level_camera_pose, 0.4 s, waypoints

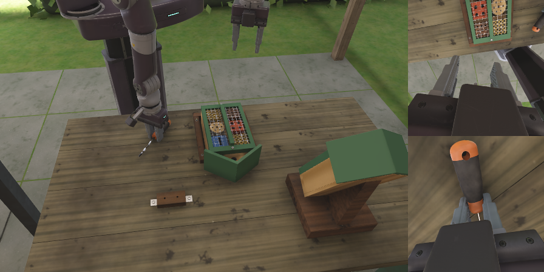R -169 748 734, 1 100 0, 90 -1 -44, 24. L 124 428 784, -1 100 0, -98 -1 22, 54. Base. Camera 763, 0 71 70, 100 0 0
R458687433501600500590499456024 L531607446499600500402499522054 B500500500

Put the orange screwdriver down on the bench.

R458687433501600500590499455000
